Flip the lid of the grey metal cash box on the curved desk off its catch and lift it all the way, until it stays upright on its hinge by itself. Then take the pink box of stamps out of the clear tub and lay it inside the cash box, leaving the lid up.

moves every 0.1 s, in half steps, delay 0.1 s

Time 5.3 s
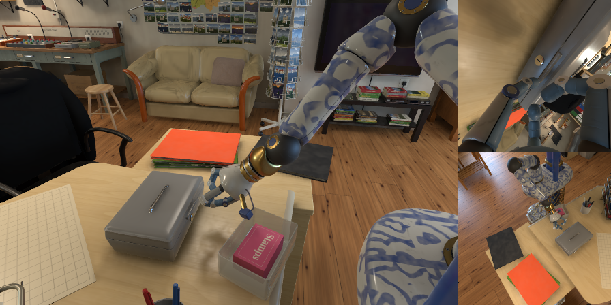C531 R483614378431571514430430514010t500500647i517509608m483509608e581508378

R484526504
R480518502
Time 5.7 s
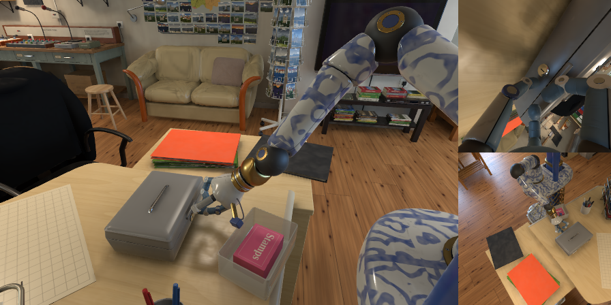C531 R479621378431571514430430514010t500500647i517509608m483509608e576514380

R491498501
hold
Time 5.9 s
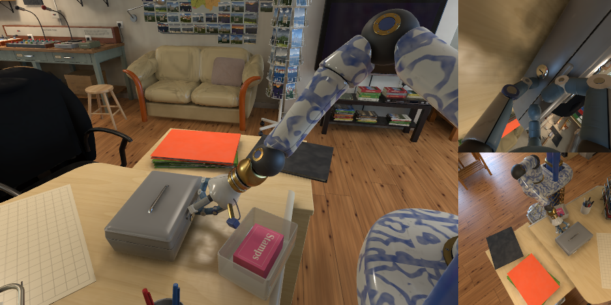C531 R477621379431571514430430514010t500500647i517509608m483509608e575514380

R500498500
R500488500
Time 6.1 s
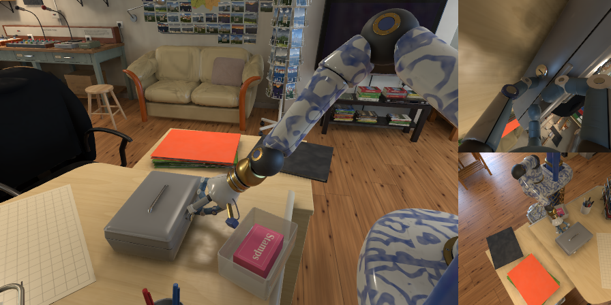C531 R477621379431571514430430514010t500499647i517509608m483509608e574514379

R498450499
R496416501
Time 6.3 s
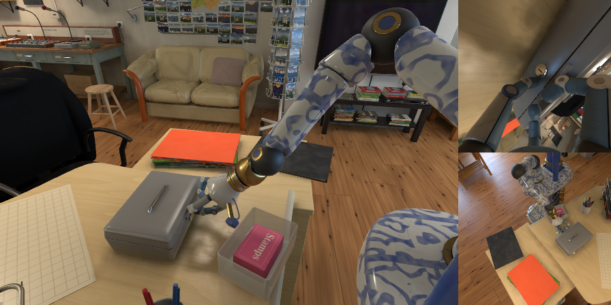C531 R477620379431571514430430514010t500499647i517509608m483509608e575513379

R491420501t500504498
R489442501t500507496
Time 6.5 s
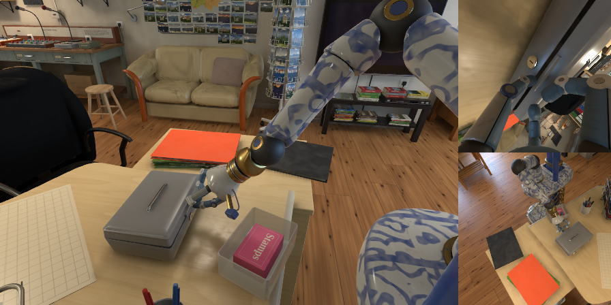C531 R477611379431571514430430514013t500495649i517509608m483509608e576506375

R493470502t500506497
Rt500506497
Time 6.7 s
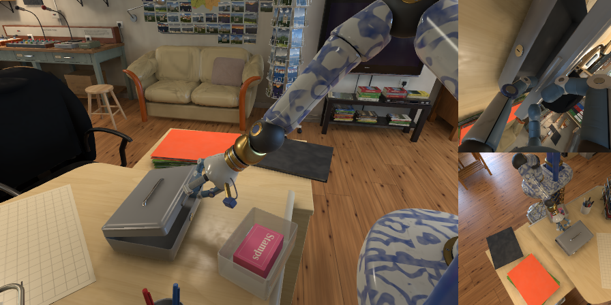C531 R475605379431571514430430514011t500497648i517509608m483509608e576500371

hold
hold
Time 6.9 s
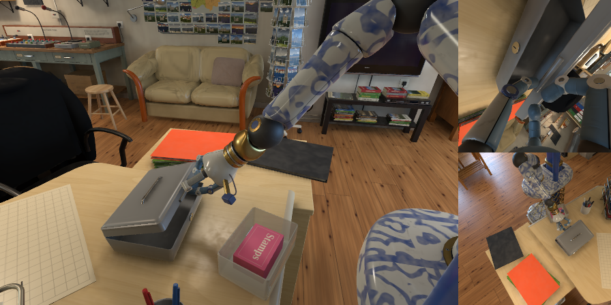C531 R475604379431571514430430514010t500500647i517509608m483509608e576499370

R484466504
R467432507499500502500
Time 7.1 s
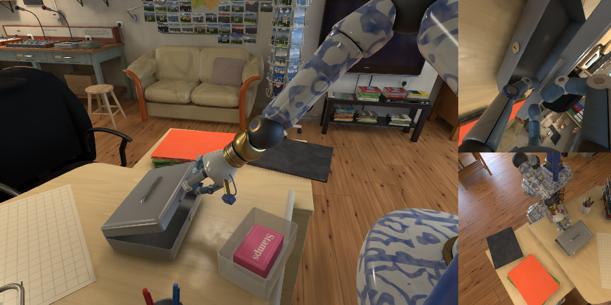C531 R475603379431571514430430514010t500500647i517509608m483509608e576500370

R453420511
R445424515501500502500
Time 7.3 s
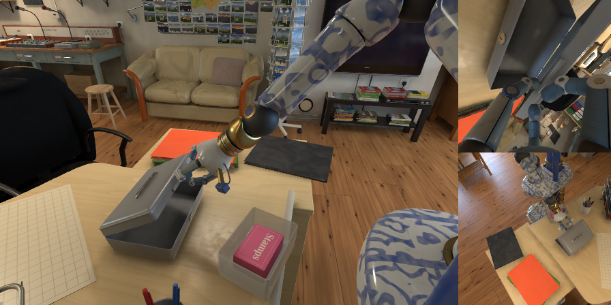C531 R471594380431571514431429514010t500501646i517509608m483509608e575495365

R435428516
R430436516501502504500
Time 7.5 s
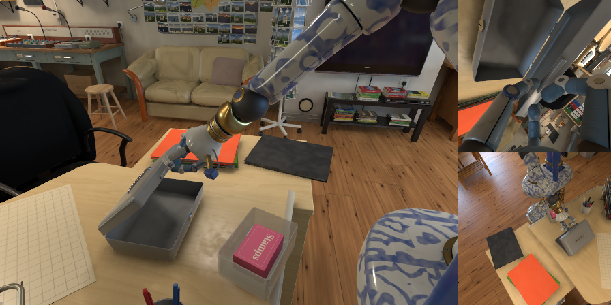C531 R464586382430570514431429513011t500502646i517509608m483509608e572491358

R430450516t500501499
R435462516e447514461
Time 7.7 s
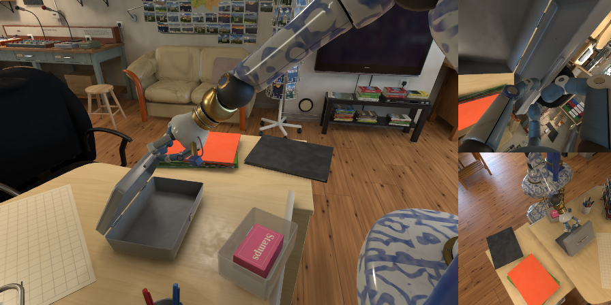C531 R456580383429569514432428514011t500502646i517509608m483509608e567490352

R437472514501500502500e449522468
R437480514t500499501
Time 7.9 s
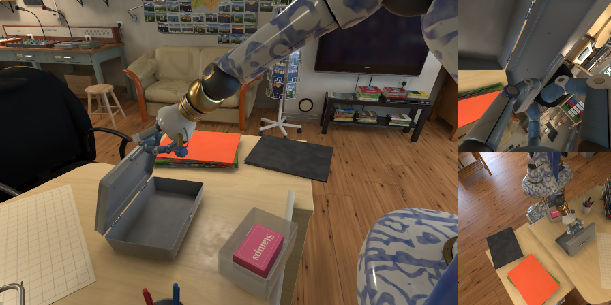C531 R449576385429569514432428514011t500502645i517509608m483509608e561492348

R438486517501502502500t500498501
R437492516501502504500t500498501
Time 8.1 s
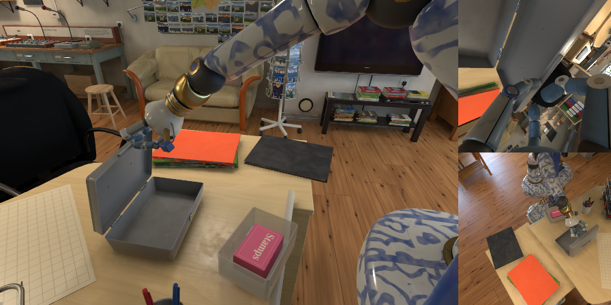C531 R442574386429569514433427513011t500502646i517509608m483509608e555495345

R435498516
R438502517
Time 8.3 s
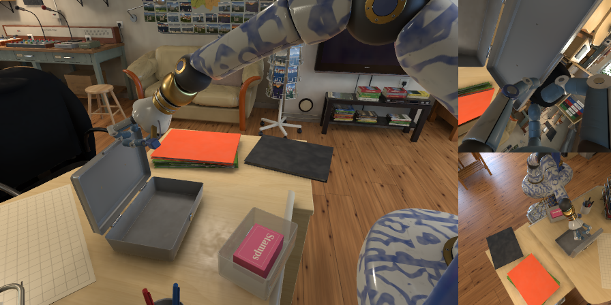C531 R435574388428568514434426514010t500501646i517509608m483509608e550500344

R463502512
R489500503
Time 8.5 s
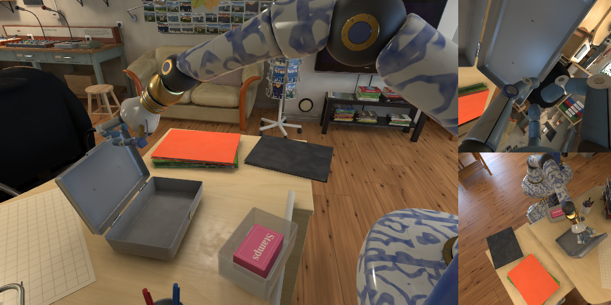C531 R428574389428568514434426513010t500500646i517509608m483509608e545507344

hold
hold
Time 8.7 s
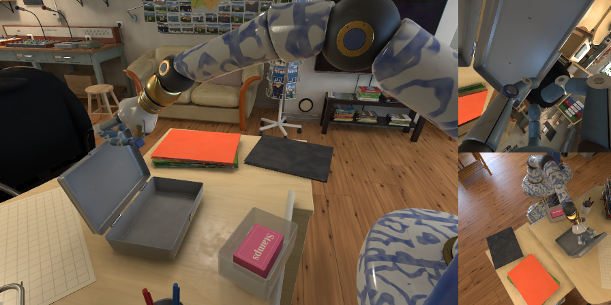C531 R428574389428567515434426513010t500500646i517509608m483509608e544509344

hold
R538494491502498499500
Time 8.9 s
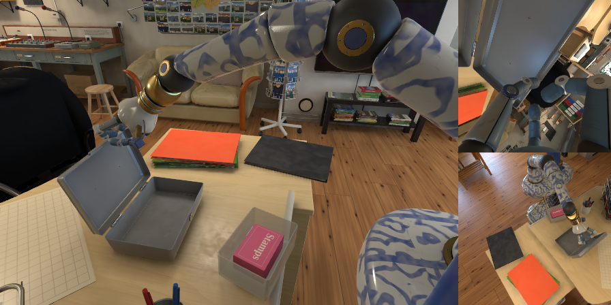C531 R428574389427567515434426513010t500500646i517509608m483509608e544509344

R575490479506496495500
R595490470510490488500
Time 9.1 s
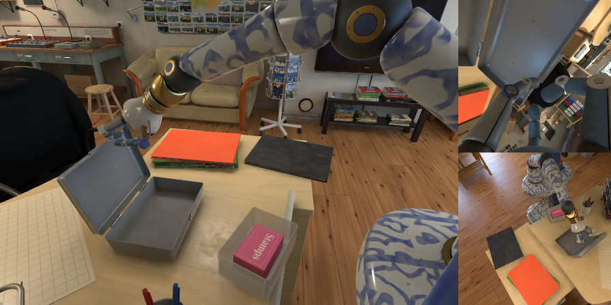C531 R433573388428568515433426512010t500500646i517509608m483509608e546505344

R599500463513484483500
R601510457516484482500
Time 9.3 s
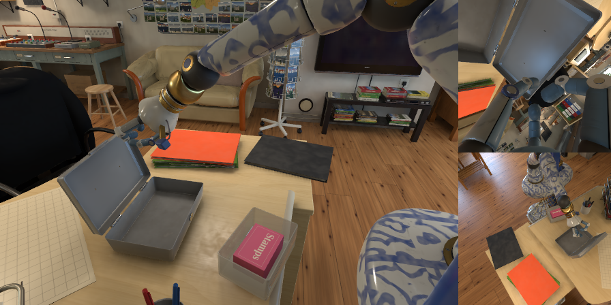C531 R444573385430570515430429505010t500500646i517509608m483509608e553496343

R600516453517484480500
R595522449517482480500
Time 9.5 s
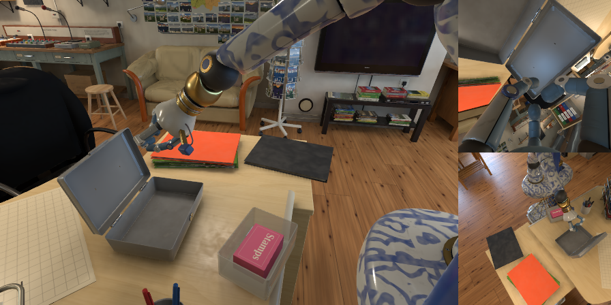C531 R455574380434573516426433497010t500500646i517509608m483509608e560489341

R595524449517482480500
R597526450517484480500
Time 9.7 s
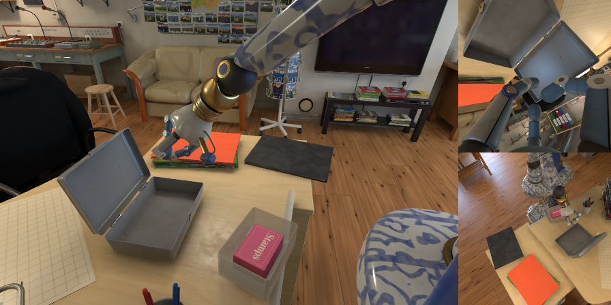C531 R465576375437576517422439487010t500500646i517509608m483509608e566484337

R595526449517484480500
R593530449517484480500
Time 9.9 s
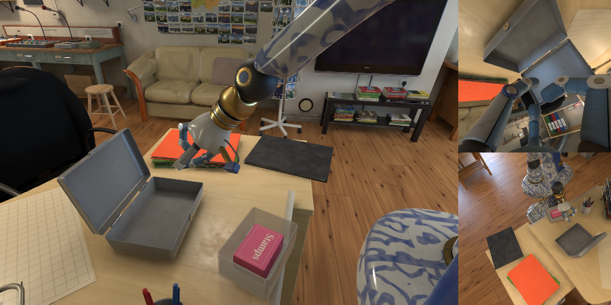C531 R476579369441579518419445478010t500500646i517509608m483509608e571479333

R593534449515484479500
R592538451515484477500
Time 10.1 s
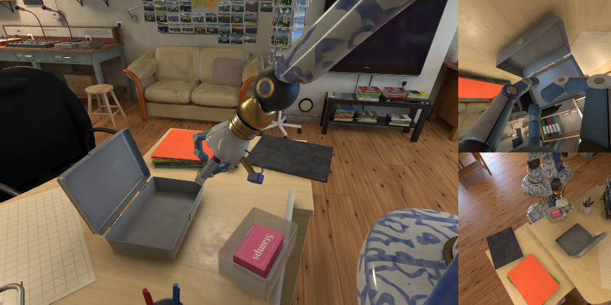C531 R486582364446581520417452470010t500500646i517509608m483509608e575476329

R589544454517484480500
R582548456516484482500
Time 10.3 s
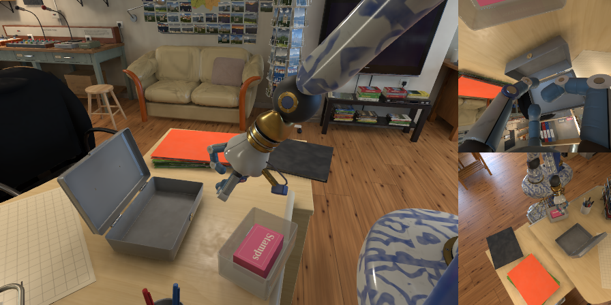C531 R496587359450584522416461462010t500500646i517509608m483509608e578474323

R574550462514486481500
R564550469510490486500
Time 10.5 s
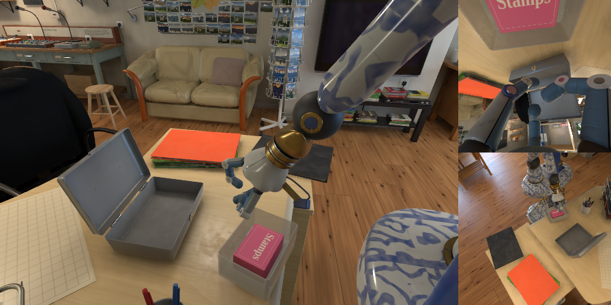C531 R505592354454585525417468455010t500500646i517509608m483509608e579473319

R551544476507494492500
R529526488504496495500
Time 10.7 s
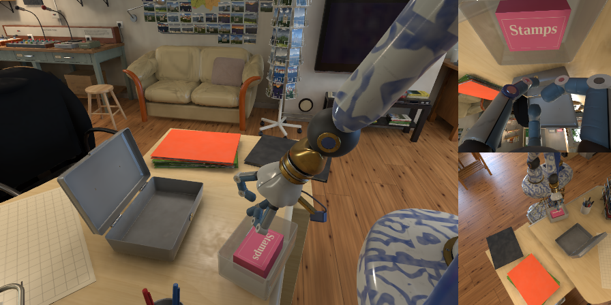C531 R512597351457586526417473451010t500500646i517509608m483509608e577473315

hold
hold
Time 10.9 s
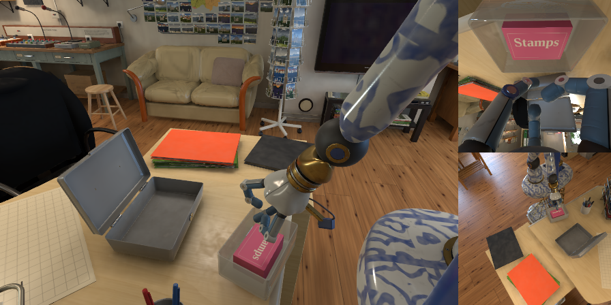C531 R514600350457586527417475449010t500500646i517509608m483509608e576474314

hold
Rt500499501m500500501
Rt500488505i503502511m497502511
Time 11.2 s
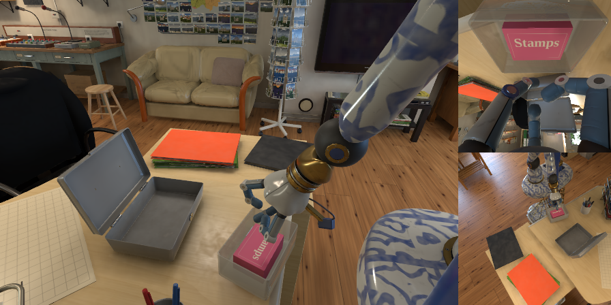C531 R514600350458587527417475449010t500500646i517509608m483509608e576474314

Rt500461509i517510531m483510531
Rt500436504i540523537m460523537
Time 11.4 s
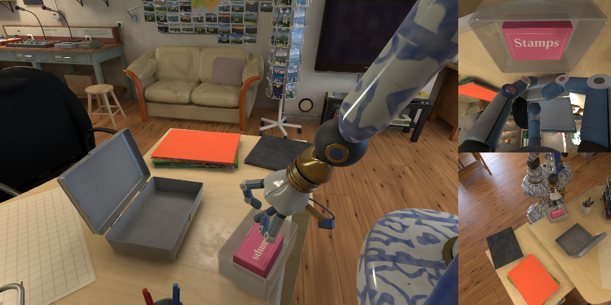C531 R514600350458587527417475450017t500493650i518510615m482510615e576474314

Rt500440497i548528525m452528525
Rt500455491i534520508m466520508
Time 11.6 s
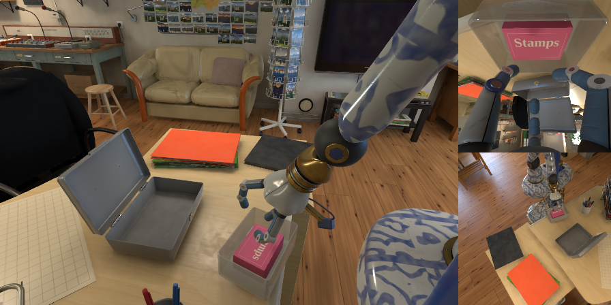C531 R514600350458587527417475450083t500450655i543524645m457525645e576474314

Rt500478493i519511499m481511499
hold
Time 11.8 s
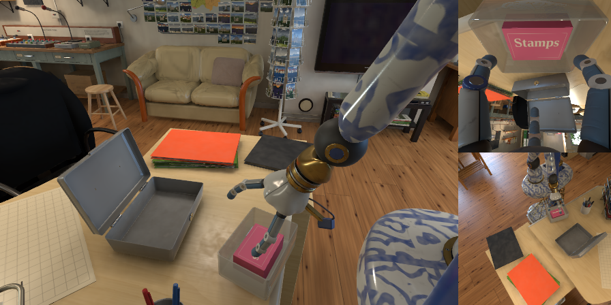C531 R514600350458587527417475450136t500423649i565538648m435538648e576474314

hold
R493518504500498500500t500503500i498499500m502499500e480510517
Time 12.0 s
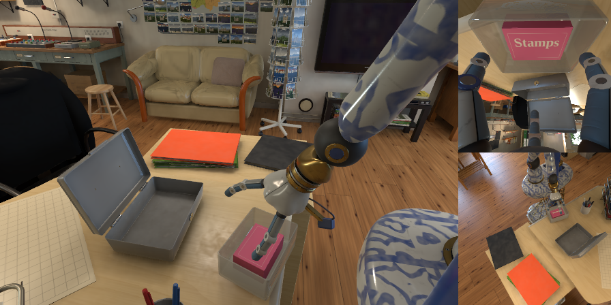C531 R514600350458587527417475450142t500419647i571541647m429541647e576474314

R483536507t500508501i493496502m507496502e462520530
R483544507500498500500t500502500i498499500m501499500
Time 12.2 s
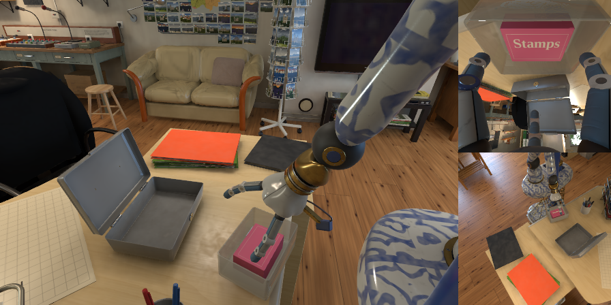C531 R513602351458587526418475449142t500421647i569540647m431540647e574475315

R491542503t500504501i494497502m505497502
R493538502t500498499i501501499m499501499
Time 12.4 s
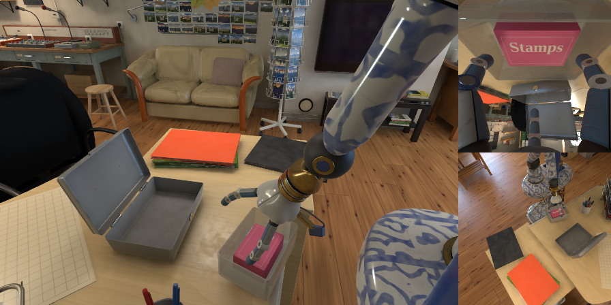C531 R511607351458587526418475448138t500423647i567538648m433539648e569478319

R495536503
R497534503
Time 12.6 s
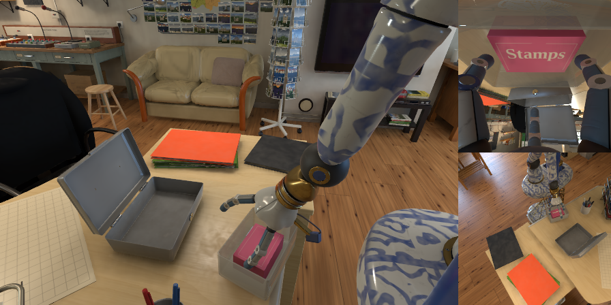C531 R510612352458587526418475448136t500424647i565538648m434538648e565480321

R497528503i502501499
R497516503
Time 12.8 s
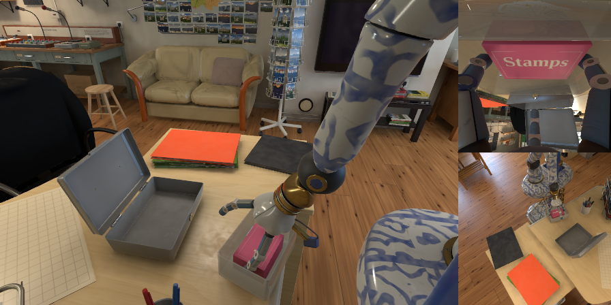C531 R510615352457587526418475448139t500422646i567539647m433539647e561483322

hold
hold
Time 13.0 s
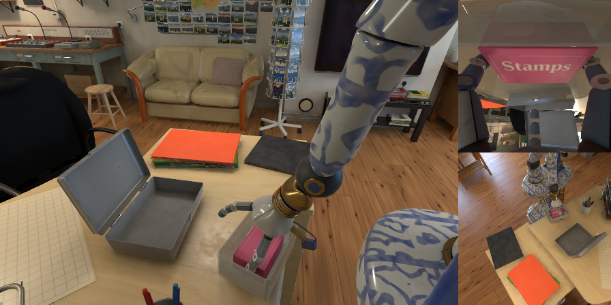C531 R510617352457587526418475448140t500422646i568539647m433539647e559484323

hold
Rt500507500i495497500m504497500
Rt500512500i490494500m509494500
Rt500512500i490494500m509494500
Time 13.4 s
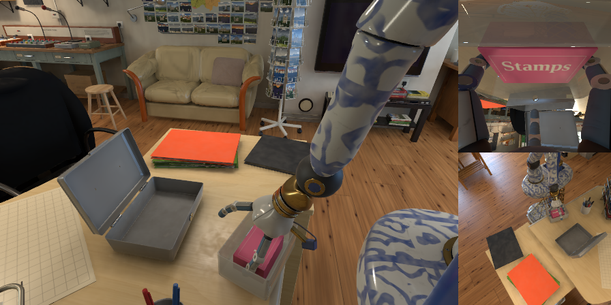C531 R510617352457587526418475448137t500424647i567539647m434539647e559484323

Rt500502501i499499501m499500500
Rt500499501i496496502m501500501
